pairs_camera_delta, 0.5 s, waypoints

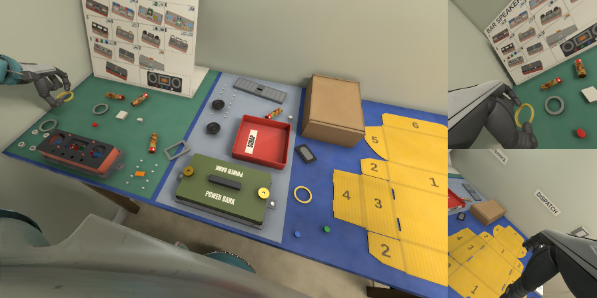R 500 84 133, 0 55 84, 31 -80 52, 96, tips 15 -12 123, 21 106 124, 4 106 125. L -484 -159 571, 4 53 85, 10 84 -53, 24, tips 16 -20 107, 17 -73 108, 6 -45 63. Base. Head 18 57. Camera 470, 0 -54 -84

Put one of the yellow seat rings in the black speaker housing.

R: position x=+0 y=+0 z=+0 | L: position x=+14 y=+99 z=-59 rotation rx=-0.6 ry=+11.5 rz=+15.7 grip=-15 thumb thumb_x=+0 thumb_y=-6 thumb_z=-2 index index_x=+1 index_y=+7 index_z=-3 middle middle_x=+0 middle_y=+1 middle_z=+1 | base forward=+0 left=+0 turn_left=+0.0
